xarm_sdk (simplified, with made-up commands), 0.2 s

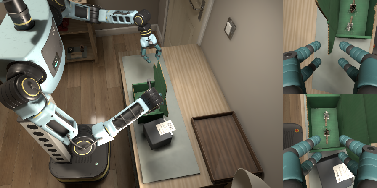R 508 -71 211, 6 52 -85, 99 6 10, 32, tips 19 -24 131, 19 24 132, -19 25 131, -19 -24 131. L 533 192 234, 26 -34 -90, -96 -21 -20, 33, tips 19 25 131, 19 -24 131, -19 -25 131, -19 25 131. Base. Camera 426 -649 1086, 4 58 -82, 100 -4 2
right.set_servo_cartesian([508.2, -70.9, 211.1, 173.1, -30.8, 96.8])
right.set_gripper_position(246)
right.move_thumb(18.6, -24.2, 131.4)
right.move_index(18.6, 24.4, 131.6)
right.move_middle(-18.6, 24.6, 131.1)
right.move_ring(-18.6, -24.5, 131.2)
left.set_servo_cartesian([532.7, 192.2, 234.4, -167.8, -22.2, -82.2])
left.set_gripper_position(248)
left.move_thumb(18.6, 24.5, 131.3)
left.move_index(18.6, -24.3, 131.2)
left.move_middle(-18.6, -24.8, 131.2)
left.move_ring(-18.6, 24.9, 131.4)
base.move(0.0, 0.0, 0.0)

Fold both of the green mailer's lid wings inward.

right.set_servo_cartesian([556.6, -115.2, 232.4, 169.7, -24.7, 97.3])
right.set_gripper_position(244)
right.move_index(18.6, 24.5, 131.5)
right.move_middle(-18.6, 24.8, 131.0)
right.move_ring(-18.6, -24.7, 131.0)
left.set_servo_cartesian([533.1, 192.1, 234.2, -167.9, -22.2, -82.2])
left.set_gripper_position(250)
left.move_thumb(18.6, 24.4, 131.3)
left.move_index(18.6, -24.1, 131.3)
left.move_middle(-18.6, -24.3, 131.4)
left.move_ring(-18.6, 24.9, 131.3)
